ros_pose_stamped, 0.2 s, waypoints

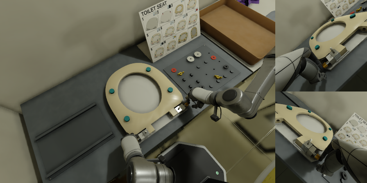R 379 -134 26, 0 0 -100, 99 14 0, 4, tips 16 36 134, 17 65 135, 7 47 80, -11 44 71. L 379 225 26, 1 0 -100, -99 14 -1, 5, tips 16 -35 135, 17 -65 135, 7 -47 81, -11 -43 71. Base. Camera 295 226 711, 40 -22 -89, -56 -83 -4
right_pose: {position: {x: 0.3786, y: -0.1344, z: 0.0255}, orientation: {x: -0.656, y: -0.754, z: -0.002, w: 0.001}}
right_gripper: {position: 0.0043}
right_thumb: {thumb_x: 0.0161, thumb_y: 0.0356, thumb_z: 0.1339}
right_index: {index_x: 0.0169, index_y: 0.0649, index_z: 0.1352}
right_middle: {middle_x: 0.0072, middle_y: 0.0473, middle_z: 0.0798}
right_ring: {ring_x: -0.0106, ring_y: 0.0437, ring_z: 0.0710}
left_pose: {position: {x: 0.3789, y: 0.2248, z: 0.0256}, orientation: {x: -0.656, y: 0.754, z: -0.002, w: 0.005}}
left_gripper: {position: 0.0049}
left_thumb: {thumb_x: 0.0160, thumb_y: -0.0352, thumb_z: 0.1347}
left_index: {index_x: 0.0169, index_y: -0.0654, index_z: 0.1351}
left_middle: {middle_x: 0.0070, middle_y: -0.0471, middle_z: 0.0805}
left_ring: {ring_x: -0.0107, ring_y: -0.0435, ring_z: 0.0713}
base: {forward: 0.0000, left: 0.0000, turn_left: 0.000}

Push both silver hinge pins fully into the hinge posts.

right_pose: {position: {x: 0.3784, y: -0.1295, z: 0.0258}, orientation: {x: -0.656, y: -0.755, z: -0.002, w: 0.001}}
right_thumb: {thumb_x: 0.0155, thumb_y: 0.0349, thumb_z: 0.1339}
right_index: {index_x: 0.0167, index_y: 0.0652, index_z: 0.1352}
right_middle: {middle_x: 0.0071, middle_y: 0.0475, middle_z: 0.0794}
right_ring: {ring_x: -0.0106, ring_y: 0.0438, ring_z: 0.0702}
left_pose: {position: {x: 0.3787, y: 0.2198, z: 0.0259}, orientation: {x: -0.656, y: 0.755, z: -0.002, w: 0.004}}
left_gripper: {position: 0.0048}
left_thumb: {thumb_x: 0.0162, thumb_y: -0.0353, thumb_z: 0.1347}
left_index: {index_x: 0.0167, index_y: -0.0654, index_z: 0.1351}
left_middle: {middle_x: 0.0069, middle_y: -0.0470, middle_z: 0.0807}
left_ring: {ring_x: -0.0107, ring_y: -0.0435, ring_z: 0.0716}
